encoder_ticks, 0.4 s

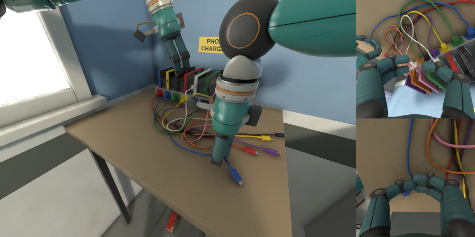R joints 84 19 -79 86 75 -82 82, 410 59 23, 2 0 -100, 100 4 2, 0, tips 0 -7 129, 12 4 131, -12 4 130. L joints 65 58 -39 92 85 -88 -97, 533 222 162, 13 -28 -95, 76 65 -9, 23, tips 0 21 129, 12 -19 131, -12 -19 131. Torso joints 477. Base. Head 29 32. Camera 187 42 252, 74 40 -53, 48 -88 0
3009,2270,1151,3028,2901,1110,2982,0,0,-7,129,12,4,131,-12,4,130,2792,2714,1599,3090,3015,1047,940,23,0,21,129,12,-19,131,-12,-19,131,477,0,0,2048,2372,2414

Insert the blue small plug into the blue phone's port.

3102,2211,1097,3060,2817,1058,2973,0,0,2,123,12,-4,126,-12,-3,126,2791,2712,1598,3089,3014,1048,939,23,0,21,130,12,-19,131,-12,-19,131,477,0,0,2048,2373,2414
